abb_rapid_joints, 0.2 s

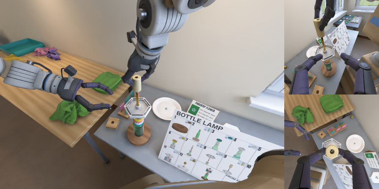R joints 139 17 -104 115 -70 17 -91, 401 -117 429, 41 8 -91, 20 -98 0, 24, tips 0 -20 146, 0 21 146. L joints 74 18 -47 76 -83 24 132, 396 -5 382, -25 -85 -47, -96 29 -1, 48, tips 0 32 146, 0 -32 146. Torso joints 506. Base. Head -20 45. Camera 98 -28 677, 66 -24 -71, -34 -94 0
T_ROB_R: MoveAbsJ [139.3,17.5,-103.6,115.5,-69.6,16.7,-91.5], vmax, fine, tool0;
T_ROB_R: g_MoveTo 24.4;
T_ROB_R: Set_thumb [0.0,-20.2,145.6];
T_ROB_R: Set_index [0.0,20.8,146.0];
T_ROB_L: MoveAbsJ [74.0,18.2,-46.8,76.5,-82.6,23.5,131.8], vmax, fine, tool0;
T_ROB_L: g_MoveTo 47.8;
T_ROB_L: Set_thumb [0.0,32.2,145.9];
T_ROB_L: Set_index [0.0,-32.2,146.2];
Set_torso [505.6];
Set_base [0.0,0.0,0.0];
Set_head [-19.9,44.9];

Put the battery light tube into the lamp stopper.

T_ROB_R: MoveAbsJ [137.8,17.5,-104.1,116.9,-69.1,14.5,-90.4], vmax, fine, tool0;
T_ROB_R: g_MoveTo 9.7;
T_ROB_R: Set_thumb [0.0,-3.7,138.9];
T_ROB_R: Set_index [0.0,-2.8,136.2];
T_ROB_L: g_MoveTo 47.9;
T_ROB_L: Set_thumb [0.0,32.2,146.0];
T_ROB_L: Set_index [0.0,-32.3,146.2];
Set_head [-19.8,44.9];
